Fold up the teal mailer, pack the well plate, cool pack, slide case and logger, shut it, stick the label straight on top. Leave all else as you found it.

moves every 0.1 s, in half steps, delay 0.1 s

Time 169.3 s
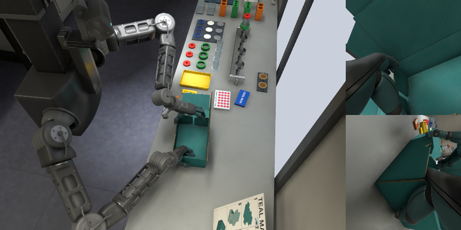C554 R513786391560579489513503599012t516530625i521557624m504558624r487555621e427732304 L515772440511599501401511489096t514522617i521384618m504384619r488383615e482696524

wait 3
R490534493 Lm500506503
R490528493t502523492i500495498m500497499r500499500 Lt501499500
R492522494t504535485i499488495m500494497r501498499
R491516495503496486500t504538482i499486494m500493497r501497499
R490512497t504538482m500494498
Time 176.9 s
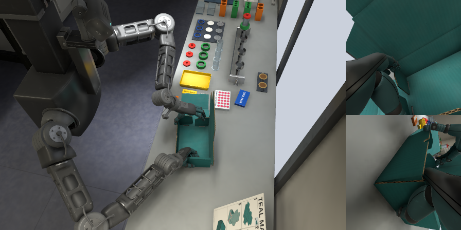C554 R518786390560580490512503599005t514534624i521553623m504555623r487555621e429732305 L516773440511599501401511489096t515523617i521384618m504383619r488383615e482696524

Rt503520493
Ri500498499r500499500 Lm501520504
hold
hold
Rt503519494
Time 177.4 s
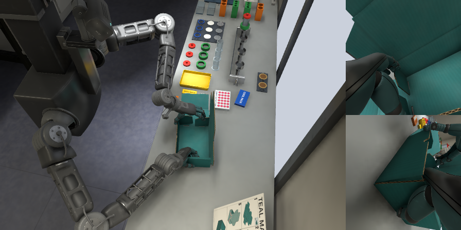C554 R518786390559580490512503599005t513534624i521554623m504555623r487555621e429732305 L516773440511599501401511489096t515523617i521384618m504383619r488383615e482696524

Rt503517495i500499500m500499500
Rt503514496i500500501m500501501 Lm500520505
Rt503512497i500502501
Rt503511497m500501500
Rt503510497i500502500m500501500
Rt502509498i500502501
Rt502508498 Lm499519505
Rm500501500
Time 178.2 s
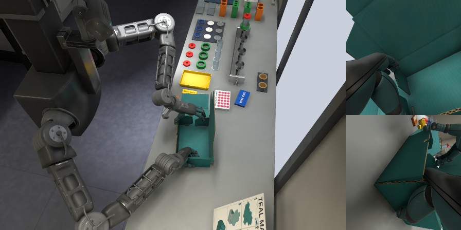C554 R518787390559580491512503599009t513533624i521557624m504556624r487555621e430732305 L516773440511599501401511489096t515523617i521384618m504383619r488383615e482696524

Ri500501500
Rt502508498
hold
R496540498t503510498i500499500
R496542498501500494500t503512497m500499500
R496544498502500492500i500498499
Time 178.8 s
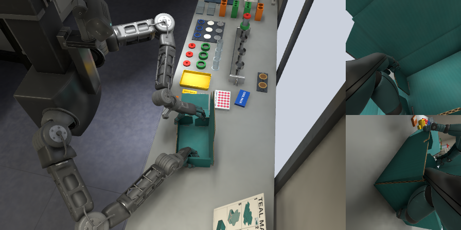C554 R518787390559580491512502599010t513532624i521558624m504557624r487555621e430731305 L516773440511599501401511489096t515523617i521384618m504383619r488383615e482696524

R495548497502500492500
R493550496505500491500
R491552495505500491500 Lm501518505
R489556495505500489500 Lt500498501
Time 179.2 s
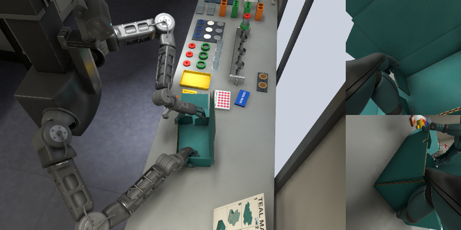C554 R519787390559580493512500599009t513532625i521556623m504556624r487555621e429732305 L516772440511599501401511489096t515523617i521384618m503385619r488383615e482696524

R489558495
R488562494504498488500 Lm502516504
Lt499498501
Lm502515504
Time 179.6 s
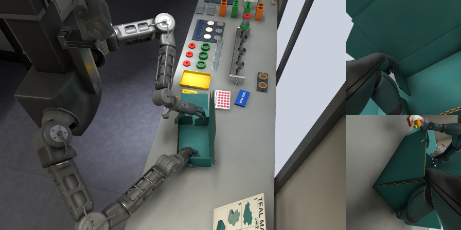C554 R519787391559580495513497599010t513531625i521556623m504556624r487555621e429732305 L516772440511599501401511489096t515523617i521384618m503385620r488383615e482696524

R489504503500500500500 L490504502500500500500m501514504
hold
R497504505 Lm500508502
Lm500504501
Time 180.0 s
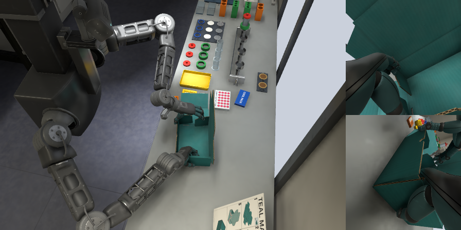C554 R518787391555583493513499599008t513534624i521556623m504556624r487556622e431731305 L515772441514599502402514489096t514523617i521384618m505393622r488383615e482697523

Lt501498500m500491498
L501500503t500498500m499487496
Lm499488497
Lt501500500m499494498
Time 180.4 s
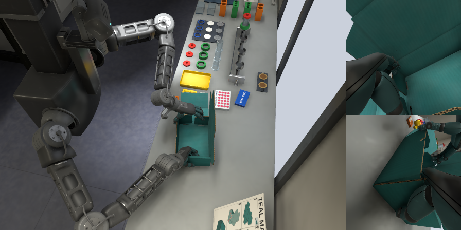C554 R518786391558581494513498599008t515533625i521556623m504556624r487556622e430731305 L515773441512599501401512489096t515521617i521384618m505390621r488383615e482696524

Lt500501500
L499496502
L497478501t500501500
L497460501
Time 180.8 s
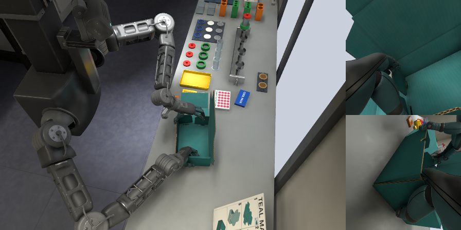C554 R518786391558581494513498599008t515533625i521556623m504556624r487556622e430731305 L515772441511599501401511489096t515522617i521384618m504384620r488383615e482696524

L496452503500504500500t500501500
L497456505501514503500e488468523
L501466507503536504500e476466546
L506474510503558504500e462474561
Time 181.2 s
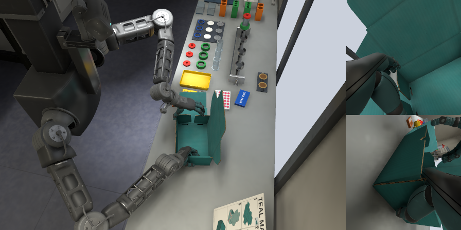C554 R518786391558581495513497599007t515534624i521556623m504557624r487557622e430731305 L514763441511599501401511494096t515523617i521384618m504384619r488383615e481691527

L509480514503570504500e452478572
L510484516502576505500e449480564
L511484514503576506500e456476550
L511486514503572506500e467472533
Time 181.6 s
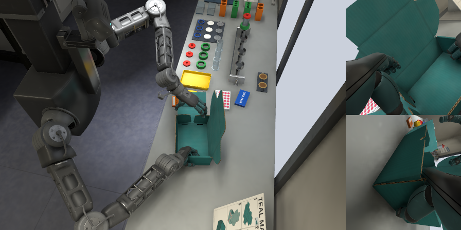C554 R518786391558581495512497599007t515534624i521556623m504557624r487557622e430732305 L517757444507600499412507547096t515523617i521384618m504384619r488383615e469685543

L510486512502564505500e479466519
L510488512500556504500e487468507
L510490512501552503500e494484503
L511490510501552503500e497510505
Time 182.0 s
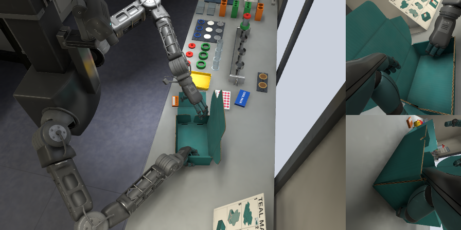C554 R518786391558581495512497599007t515534624i521556623m504557624r487557622e430731305 L518754446503600498438504578096t515523617i521384618m504384619r488383615e467679545

L509488509503552504500e505542503
L509488509503554504500e508560502
L510486512503564504500e517554489
L510488512503566504500e523534478
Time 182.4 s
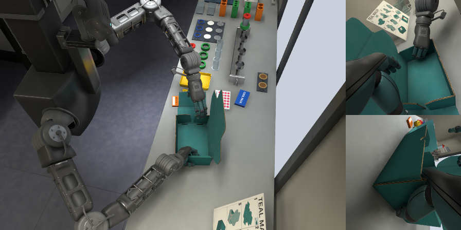C554 R518786391558581495512497599007t515534624i521556623m504557624r487557622e430731305 L521751448500600499472501596096t515523617i521384618m504384619r488383615e467686546

L505490507501544503500e520514479
Le506502492
L497502501
hold
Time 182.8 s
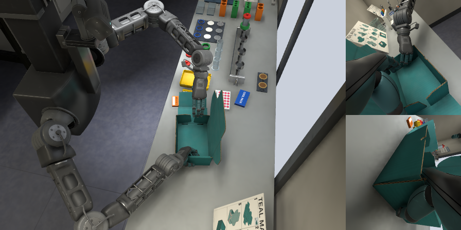C554 R518786391558581495512497599007t515534624i521556623m504557624r487557622e429731305 L522749450498600499504501600096t515523617i521384618m504384619r488383615e471690542

hold
Lt500498501i500501501
Lt500495503i500505503m500503502r500502502
Lt500491505i500508505m500507504r500505504
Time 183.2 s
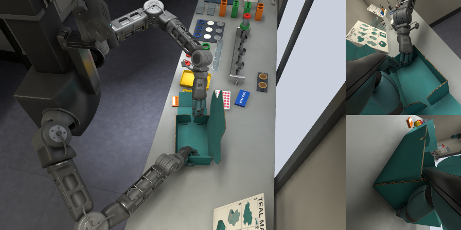C554 R518786391558581495512497599007t515534624i521556623m504557624r487557622e430732305 L522749449498600500504501600096t515522618i521384619m504384619r488383615e471690542

Lt500491505i500509505m500509505r500507505
Lm500507504r500508505
hold
hold
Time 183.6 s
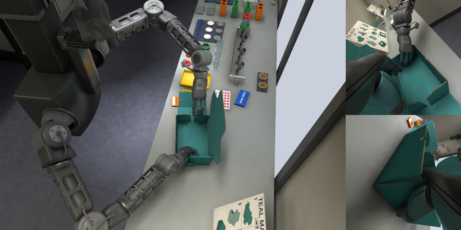C554 R518786391558581495512497599007t515534624i521556623m504557624r487557622e430732305 L522750449498600500503500600096t515513623i521394624m504393625r488391621e471690542

hold
L506502476t500488501i500506501m500508500r500508500
L510506451t500483501i500512501m500512500r500512500
L511508438t500485501i500514501m500512500r500511500
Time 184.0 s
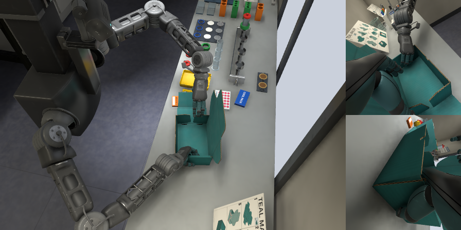C554 R518786392558581495512497599007t515534624i521556623m504557624r487557622e430732305 L523750446498600500503500600093t515506624i521398625m504398625r488397622e472690541

L511506440t500488500i500512500m500512500r499511500
Rt501509497 L511506443t500487500i500512500m500512500r499512500e527494456
Re496500500 L511506443t500488500i500511500m500512500r500511500
L511506443t500495500i500511500m500512500r500512500
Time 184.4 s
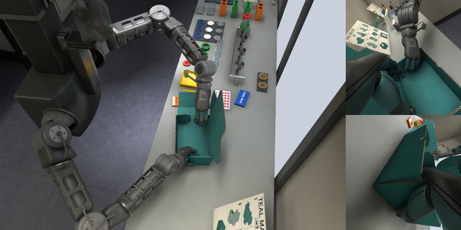C554 R518786391558581495512497599007t515534624i521556623m504557624r487557622e430732305 L525751433498600500503500600059t515489624i521415626m504413625r487413622e478691531

L512506441t500497500i500505500m500505500r500506500
L511508440t500498500i500505500m500505500r500505500
L510506442m500503500r500504500
L511508445m500502500
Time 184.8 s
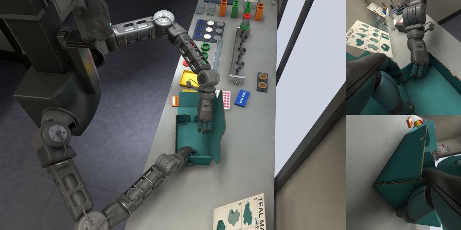C554 R518786391558581495513497599007t515534624i521556623m504557624r487557622e430731305 L528752420498600500504500600046t515484624i521423626m504422625r487421622e484690520

L510510449t500490499i500507499m500504499
L506512458t500497500i500502500m500501500
L501514467t500501500i500499500
L499516472t500504500
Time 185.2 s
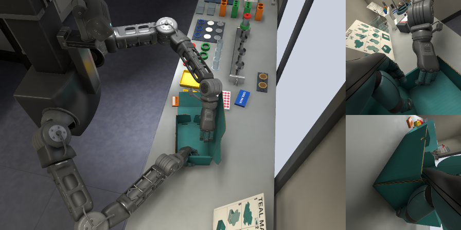C554 R518786391558581495512497599007t515534624i521556623m504557624r487557622e430731305 L529755410498600500503500600037t515478624i521428625m504425625r487424622e487693510

L498516474
L499518477t500501500
L499518477
L499518477
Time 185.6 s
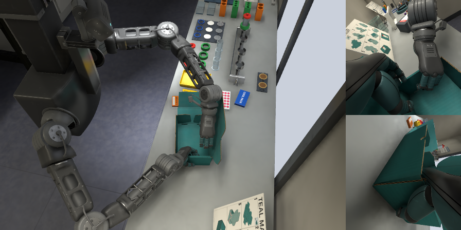C554 R518786391558581495512497599007t515534624i521556623m504557624r487557622e430731305 L529758405498600500503500600042t515482624i521425625m504425625r487424622e488695505

L497518476e503500477
L499518477e503504477
L498516479e502506479
L497512487
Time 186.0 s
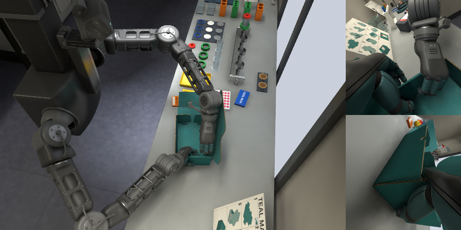C554 R518786391558581495513498599007t515534624i521556623m504557624r487557622e430731305 L529763399498600500503500600042t515482624i521425625m504425625r487424622e489697499

hold
hold
hold
hold
hold
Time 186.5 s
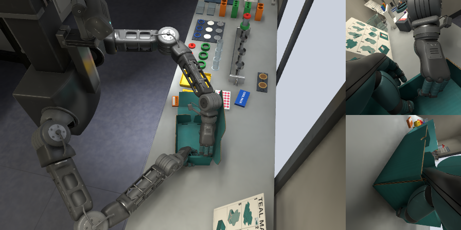C554 R518786391558581495513498599007t515534624i521556623m504557624r487557622e430730305 L529763398498600500503500600042t515482624i521425625m504425625r487424622e489697498

L500514500502500496500
L498524499501498494500
L497522501
L499512502
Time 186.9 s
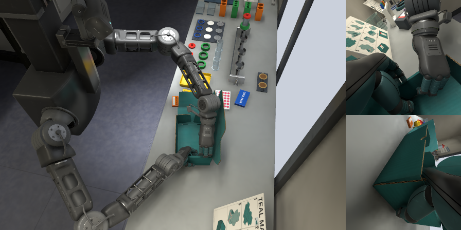C554 R518786391558581495513498599007t515534624i521556623m504557624r487557622e430730305 L529766398501600500503500600042t515482624i521425625m504425625r487424622e489697498

L501510503
L499508502
L499512502
L498516504i500499500
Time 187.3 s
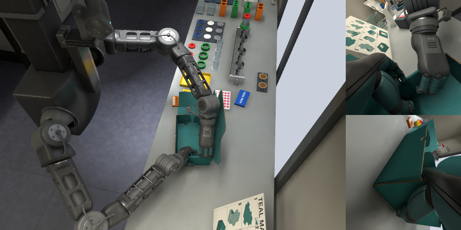C554 R518786391558581495512497599007t515534624i521556623m504557624r487557622e430730305 L529767398501600499502501600042t515482624i521425625m504425625r487424622e489698498

L498520504
L497524505m500498501
Rm500499499 L496526507i500497501
Rr501496498 L496526507i500496501m500496502
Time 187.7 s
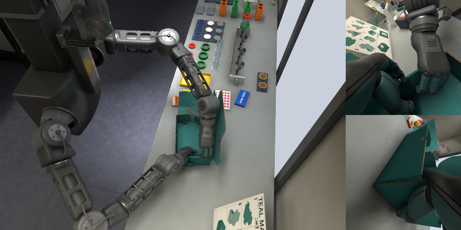C554 R518786391558581495512497599007t515535624i521556623m504557624r487557622e429730305 L529768398501600498502502600040t515482624i521427625m504427624r487424622e488699499

L496530507i500495501m500495502
L496534507m499495503
Rr500497499 Li500494501
Rt502508498 Li500493501m499494504
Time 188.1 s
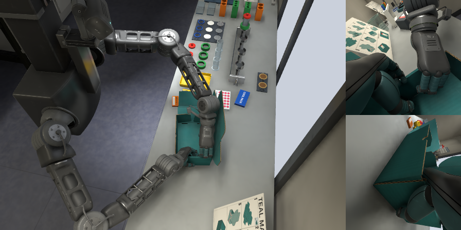C554 R518786391559581495512497599007t515535624i521556623m504557624r488557622e429730305 L530768398501600497503503600040t515482624i521428625m505427623r487424622e488700499

hold
Li500493501m499493504
Rt501507498i500498499m500498499 Li500500499
Rt500506498i500497499 L494512503i500503499m499496502
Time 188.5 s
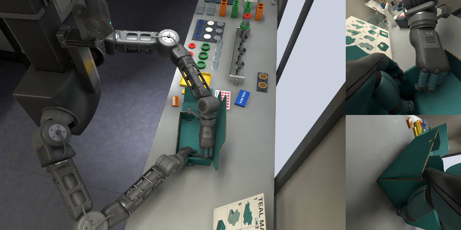C554 R518786391559581496512496599006t516536624i521558624m504557624r487556621e429730305 L530770399501600497502503600045t515482624i521421626m504424626r487424622e488701499

L494502503
L495494502i500502500m499498501
L496488500m500499500
L496482498m500500499e503480495
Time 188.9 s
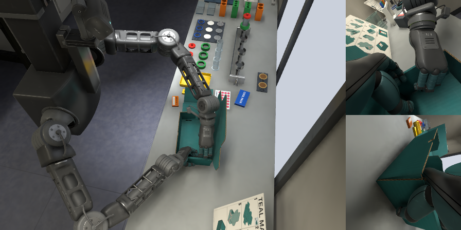C554 R518786391559581495512497599006t516536624i521557624m504557624r487556621e429731305 L529768400501600499502501600044t515482624i521424625m503421628r487424622e488700499

L498482499m501503498
L500486496
L498494495
L499496493
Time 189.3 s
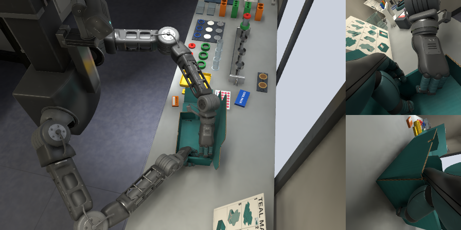C554 R518786391559581495513497599006t516536624i521557624m504557624r487556621e429730305 L529765399501600500503500600043t515482624i521425625m504424626r487424622e489697499

L499498493
hold
hold
hold
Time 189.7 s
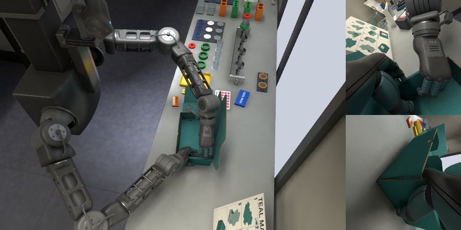C554 R518786391559581495513497599006t516536624i521557624m504557624r487556621e429730305 L529765398501600500502500600043t515482624i521425625m504424626r487424622e489697498

L496492503
L495484506
L495480506
L495482506
Rt499506499 L495488504
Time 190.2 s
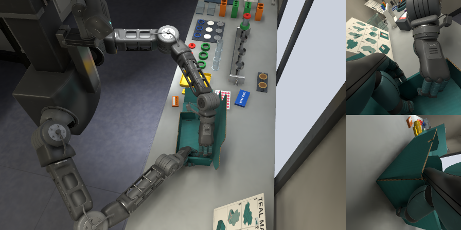C554 R518786391559581495513497599006t516536624i521557624m504557624r487556621e429730305 L528762399501600500502500600043t515482624i521425625m504424626r487424622e489695499

hold
hold
Rt500507498m501499500
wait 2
L498502499
